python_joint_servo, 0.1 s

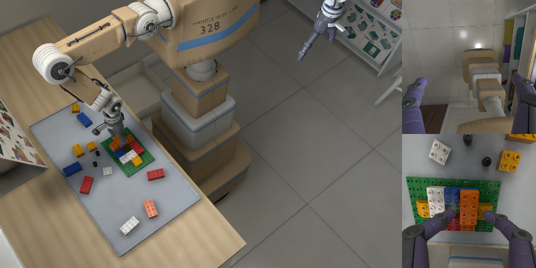R joints 14 95 -91 129 -15 -33 -84, 58 -448 75, 0 0 -100, -100 -3 0, 41, tips 0 -29 146, 0 29 146. L joints 139 8 -113 83 -84 49 -112, 383 142 485, 0 0 -100, 0 -100 0, 126, tips 0 75 146, 0 -74 147. Torso joints 575. Base. Camera 878 -799 1458, -39 38 -84, 62 78 6
right.servo_j([0.250, 1.662, -1.593, 2.255, -0.259, -0.575, -1.459])
right.gripper.move(0.041)
right.move_thumb(0.000, -0.029, 0.146)
right.move_index(0.000, 0.029, 0.146)
left.servo_j([2.425, 0.133, -1.972, 1.440, -1.463, 0.860, -1.963])
left.gripper.move(0.126)
left.move_thumb(0.000, 0.075, 0.146)
left.move_index(0.000, -0.074, 0.147)
torso.move(0.575)
base.move(0.000, 0.000, 0.000)

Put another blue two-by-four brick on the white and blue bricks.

right.servo_j([0.239, 1.726, -1.601, 2.187, -0.221, -0.450, -1.494])
